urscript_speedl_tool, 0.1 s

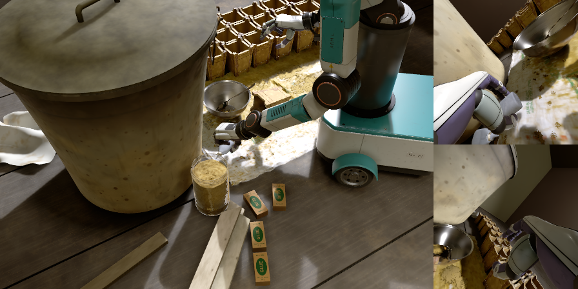R 157 952 1423, -57 82 7, -81 -57 11, 56, tips 15 12 122, 23 83 123, 7 83 123, -9 32 78, -18 32 70. L -22 1155 1091, -17 98 4, 83 17 -53, 35, tips 15 -19 122, 23 -69 123, 7 -69 123, -8 -29 69, -17 -31 61. Camera 1204, -3 72 69, 100 4 0

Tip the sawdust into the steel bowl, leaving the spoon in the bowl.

speedl(in_tool([0.000, 0.000, 0.000, 0.00, 0.00, 0.00]), a=5) # right
rq_move(100) # right
set_thumb([0.000, 0.000, 0.000]) # right
set_index([0.000, 0.000, 0.000]) # right
set_middle([0.000, 0.000, 0.000]) # right
set_ring([0.000, 0.000, 0.000]) # right
set_little([0.000, 0.000, 0.000]) # right
speedl(in_tool([-0.024, -0.020, 0.062, 0.02, -0.04, -0.18]), a=5) # left
rq_move(200) # left
set_thumb([0.000, 0.000, 0.000]) # left
set_index([0.000, 0.000, 0.000]) # left
set_middle([0.000, 0.000, 0.000]) # left
set_ring([0.000, 0.000, 0.000]) # left
set_little([0.000, 0.000, 0.000]) # left
